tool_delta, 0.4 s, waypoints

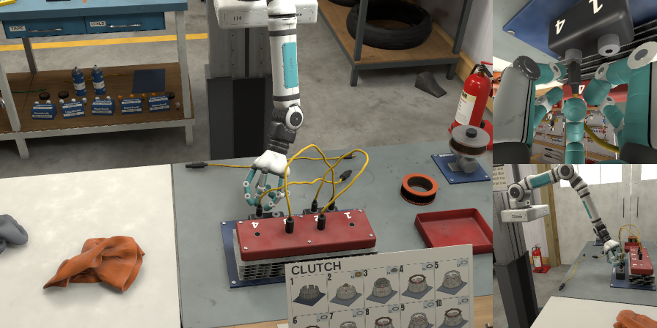R 40 1049 1187, -30 76 -57, 24 -52 -82, 34, tips 0 -31 147, 26 -8 108, 14 19 147, 12 -17 93, -23 -8 147. Base. Camera 1164, 0 61 79, 100 0 0

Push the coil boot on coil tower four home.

R500500500500500500477t500499501i500500500m488484498r500500500l519506498 B500500500
